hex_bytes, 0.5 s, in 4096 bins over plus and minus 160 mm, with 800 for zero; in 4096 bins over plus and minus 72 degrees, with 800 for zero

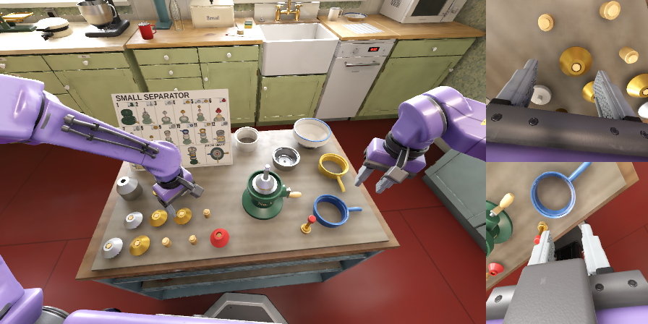R 323 408 276, 0 100 0, 91 0 -41, 40. L -186 537 291, 2 100 -1, -64 0 -77, 75. Base. Camera 642, 0 76 65, 100 0 0

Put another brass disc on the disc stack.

8008008008008008009427D48578888067F27FA33B800800800
